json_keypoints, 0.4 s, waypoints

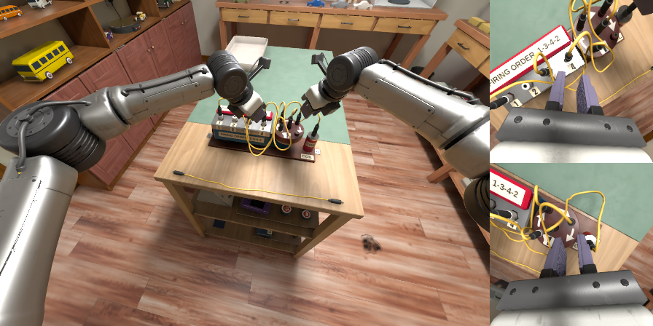R 725 -87 187, 37 24 -90, 59 -80 3, 20. L 674 73 189, 42 -34 -84, -67 -74 -3, 21. Camera 233 15 531, 59 12 -80, 20 -98 0
{"right": {"points": [681.0, -115.6, 295.2, 713.0, -70.4, 186.9, 737.0, -103.0, 187.9]}, "left": {"points": [623.4, 113.7, 289.9, 659.9, 57.4, 188.3, 687.5, 88.3, 189.6]}}

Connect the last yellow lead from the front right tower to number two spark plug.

{"right": {"points": [649.7, -112.0, 336.5, 664.5, -87.2, 218.3, 693.0, -115.6, 222.9]}, "left": {"points": [604.2, 126.1, 304.9, 621.1, 94.5, 188.5, 652.8, 120.7, 193.4]}}
